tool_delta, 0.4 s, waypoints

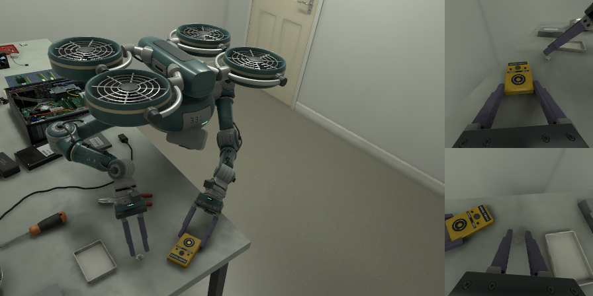R -149 781 561, 30 77 -57, -89 0 -45, 27. L -6 803 627, -37 45 -81, -91 -1 42, 63. Camera 818, 6 59 81, 99 -10 0

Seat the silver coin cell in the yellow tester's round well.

R485500518500500500500 L500500500500500500490
